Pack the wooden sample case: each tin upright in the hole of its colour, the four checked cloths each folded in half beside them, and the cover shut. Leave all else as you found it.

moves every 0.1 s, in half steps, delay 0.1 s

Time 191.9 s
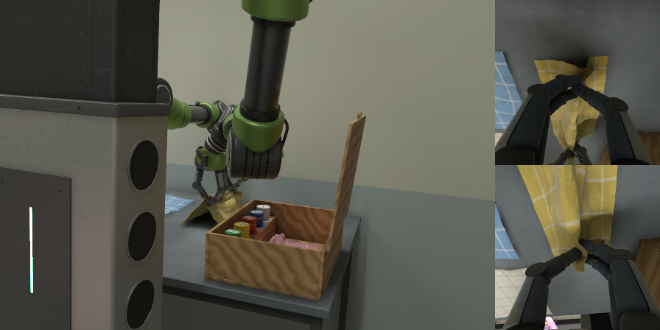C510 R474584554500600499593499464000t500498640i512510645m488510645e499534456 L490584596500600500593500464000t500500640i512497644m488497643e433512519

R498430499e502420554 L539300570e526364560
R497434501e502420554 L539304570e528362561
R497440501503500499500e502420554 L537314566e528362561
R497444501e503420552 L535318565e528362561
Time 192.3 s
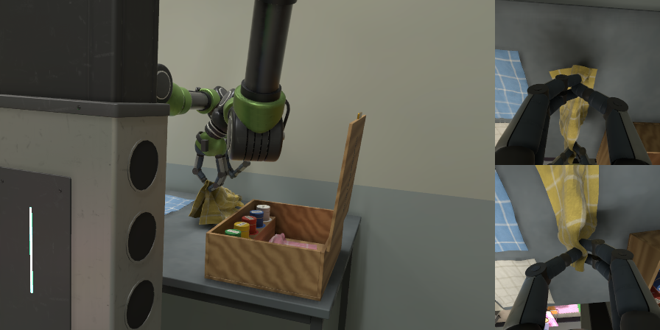C510 R474573555501600499593499464000t500498640i512509645m488510645e499525456 L491572597500600501593500464000t500500640i512497644m488497643e433503518

R497442501e503420552 L536318563536500481500t500507505i500498502m500497503e528362561
R498442499e503420552 L536316563t500506505i500499502m500499503e528362561
R498440499e504420555 L536316563t500504504i500500502e527362563
R497440501e504420555 L537316566t500502501i500501500m500501500e527362563
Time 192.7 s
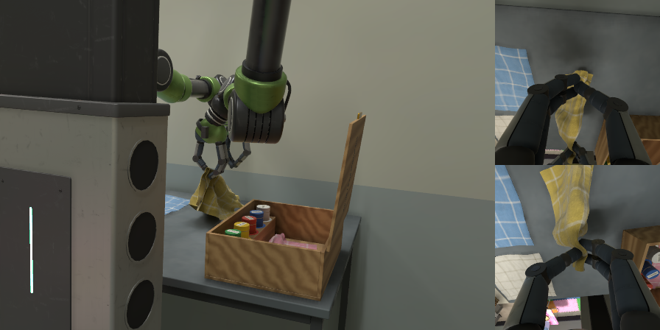C510 R474564554501600499593499464000t500498640i512509645m488510645e499516456 L491564597500600501594500465000t500505644i512495646m488495646e432495518

R499446502504498500500e504422555 L537322566t500499500i500502499m500502499e529362564
R498510499503500499500e502458554 L531390556536500481500i500503499e527406558
Re502492554 Li500502499e526444556
Re503512557 Le526466556
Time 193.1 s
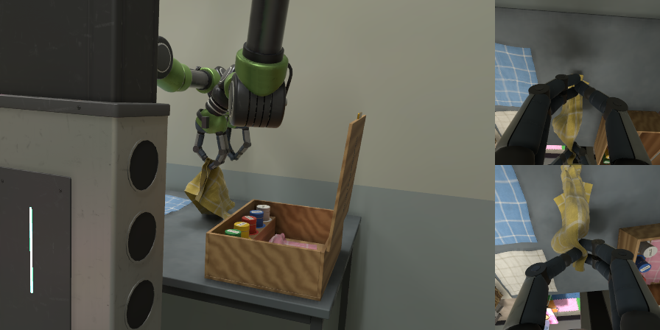C510 R474563554501600500593499464000t500498640i512509645m488510645e499512455 L490563596500600501594500465000t500504644i512496646m488495646e432492517

hold
L536374563535500483500
hold
hold
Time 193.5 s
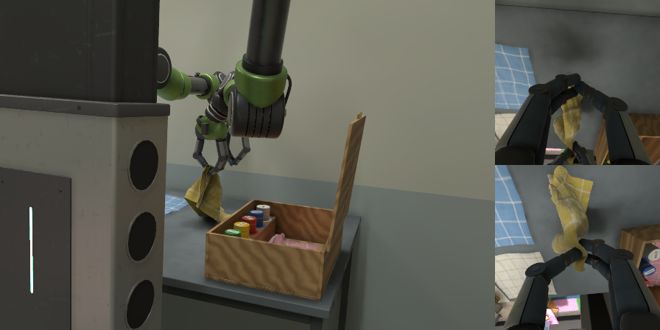C510 R474564554501600499593499464000t500498640i512509645m488510645e499516456 L490564596500600502594500465000t500504644i512496646m488495646e432496517

hold
hold
hold
hold
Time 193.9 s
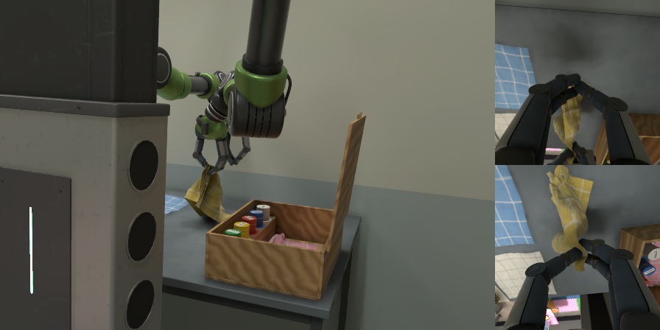C510 R474564554501600499593499464000t500498640i512509645m488510645e499516456 L490563596500600502594501465000t500504644i512496646m488495646e432496517

hold
hold
hold
hold
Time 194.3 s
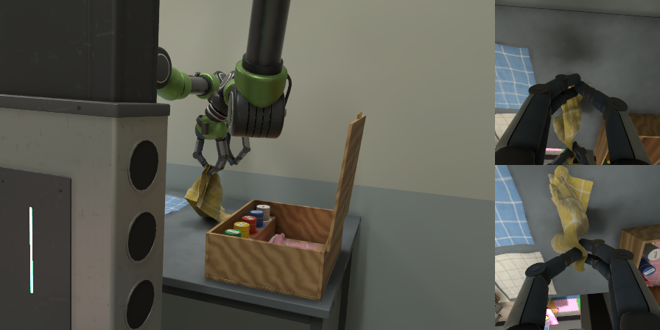C510 R474564554501600499593499464000t500498640i512509645m488510645e499516456 L490563596500600502594501465000t500504644i512496646m488495646e432496517

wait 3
Lt500501500i500501500m500500499
Lt500511502i500490501m500490501
Lt500522502i500481501m500481501
Lt500532501i500468500m500469501
Lm500475500
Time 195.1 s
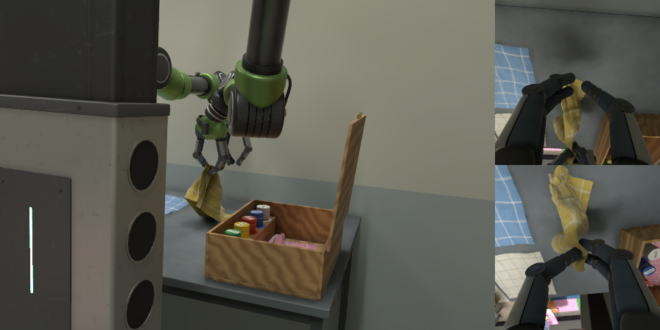C510 R474564554501600499593499464000t500498640i512509645m488510645e499516456 L490563596500600502594501465029t500524647i512479647m488478647e432496517

hold
hold
hold
hold
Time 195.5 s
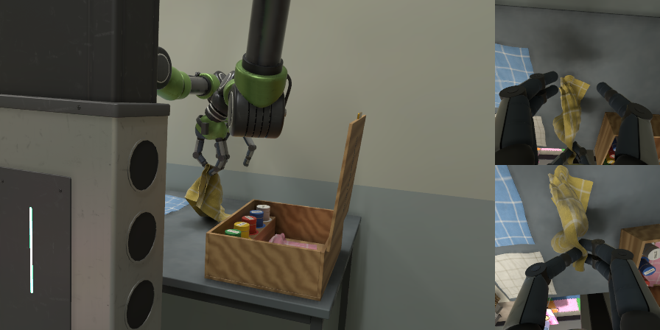C510 R474564554501600499593499464000t500498640i512509645m488510645e499516456 L490563596500600502594501465059t500539646i512462647m488462647e432496517

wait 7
L533380560
hold
hold
hold
R497494498
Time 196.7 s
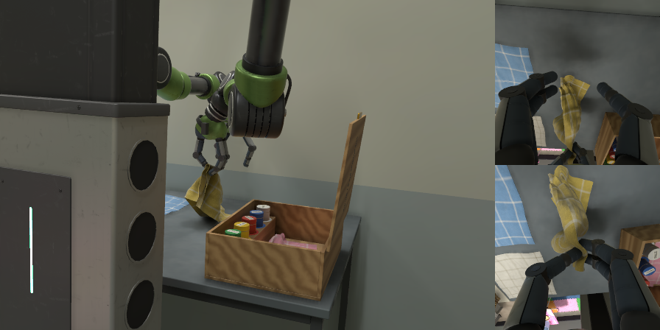C510 R474564554501600499593499464000t500498640i512509645m488510645e499516456 L490564596500600502594501465059t500539646i512462647m488462647e432496517

R494498494
R490502490502500501500
R482508483 L535376561
R476512477
R473516474
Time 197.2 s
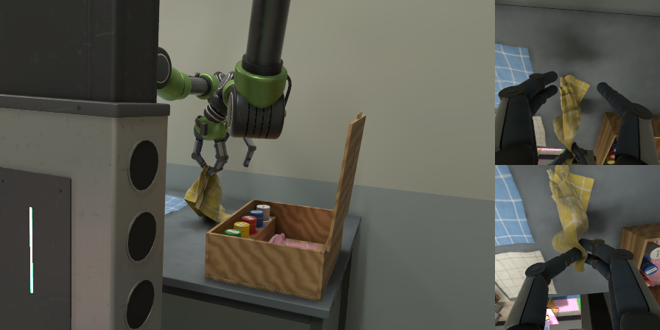C510 R473565553501600499593499464000t500498640i512509645m488510645e499517453 L490564596500600502594501465059t500539646i512462647m488462647e432496517

R473516474
R472516473
R473516471
R473518471
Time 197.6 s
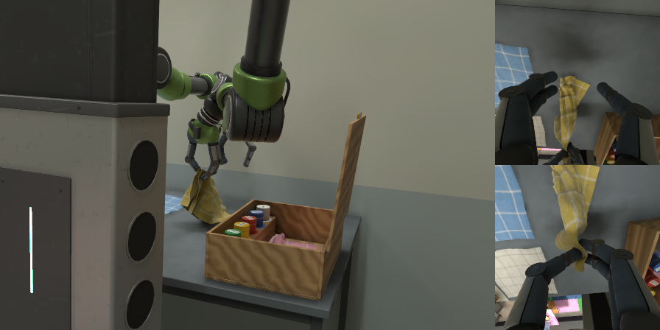C510 R469567549501600500593499464000t500498640i512509645m488510645e498518450 L490564596500600502594501465059t500539646i512462647m488462647e432496517

R473518471
R473518471499498502500
R472516473
R476514477
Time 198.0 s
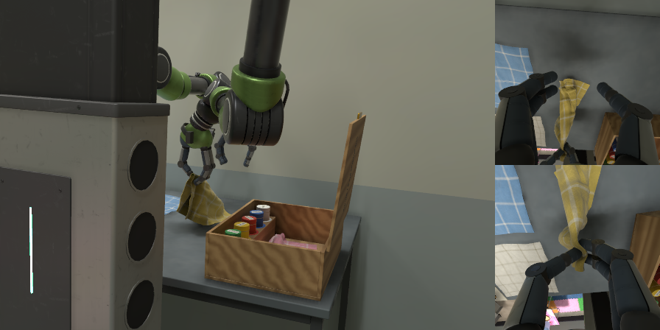C510 R464570545500600500593500464000t500498640i512509645m488510645e497519447 L490564596500600502594501465059t500539646i512462647m488462647e432496517

R481512480502500501500
hold
hold
hold
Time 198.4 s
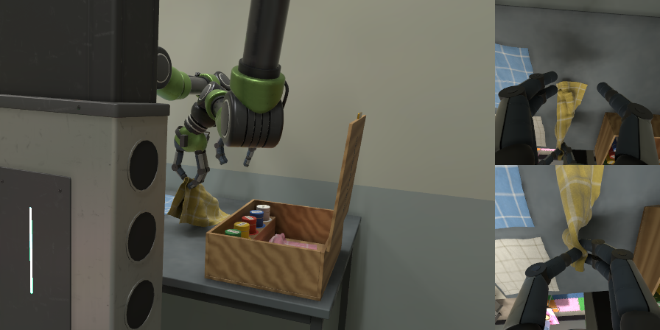C510 R461571542500600500593500464000t500498640i512509645m488510645e497520445 L490564596500600502594501465059t500539646i512462647m488462647e432496517

hold
R497502496
hold
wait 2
L532380559t500499500i500501500m500501500
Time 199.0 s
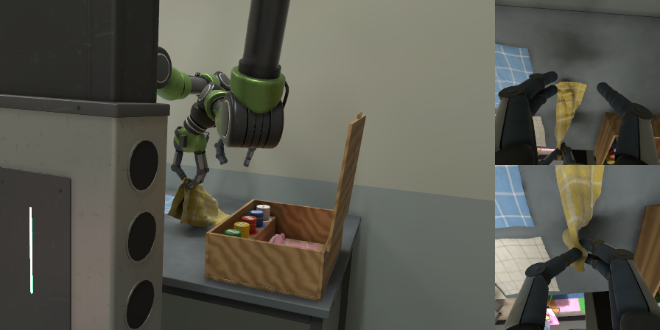C510 R461571542499600500593501464000t500498640i512509645m488510645e497520445 L490564596500600502594501465059t500539646i512462647m488462647e432496517

L525390550532500483500t500495500i500505500m500505500
L513402542529498484500
L500420530527498485500t500495500i500505500m500505500
L488434518526498487500t500495500i500505500m500505500
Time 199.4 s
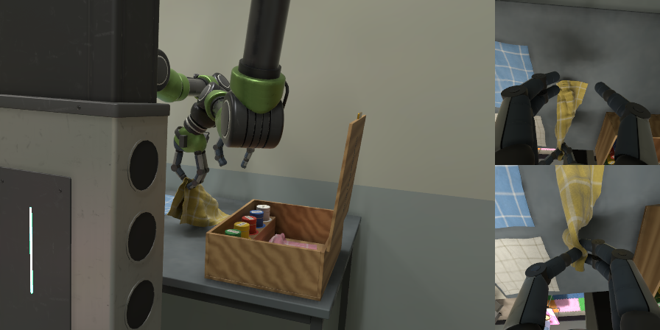C510 R461571542499600500593501464000t500498640i512509645m488510645e497520445 L488566594500600501594501466050t500534646i512467647m488467647e430498515

L479446509523498488500t500496499i500503499m500503499
L476452505522498489500t500488497i500509498m500509498
L474460502520498488500t500496499i500502499m500503499
L473470499519498490500t500492498i500506499m500506499
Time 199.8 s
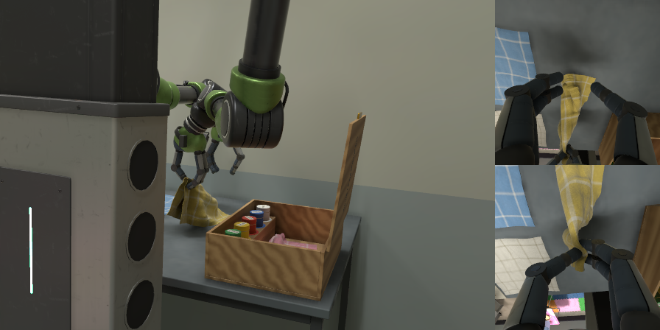C510 R461571542499600500593501464000t500498640i512509645m488510645e497520445 L480571588500600501594500467035t500525644i512473645m488473646e425505508

L475478495518498492500t500505501i500498501m500498501
L476486489516498493500
L478494486515500494500
L482498483512500495500
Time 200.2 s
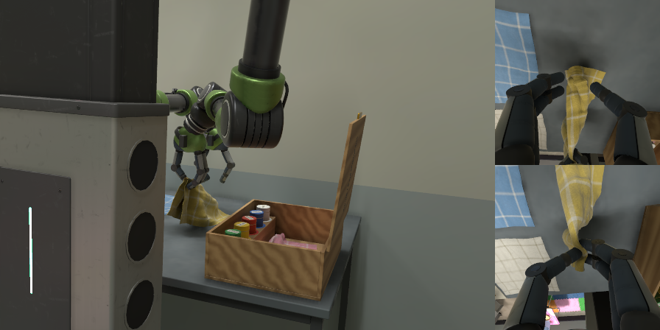C510 R461571542499600500593501464000t500498640i512509645m488510645e497520445 L474577582501600501595500468040t500529645i512472646m488472646e420511501

L486496488m500499500
L491490495
L499478506
L506470515
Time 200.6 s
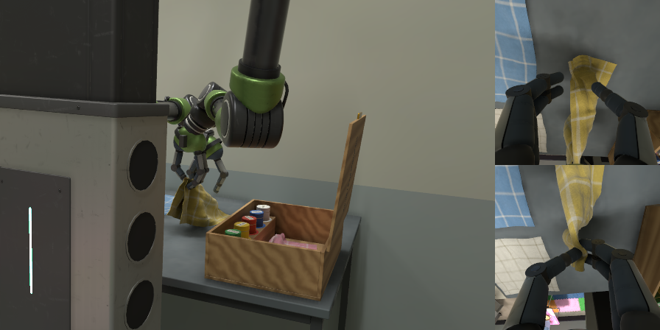C510 R461571542499600500593501464000t500498640i512509645m488510645e497520445 L470582577501600501595500468041t500530645i512472646m488471646e418514496

hold
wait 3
L510464519
L510466519
hold
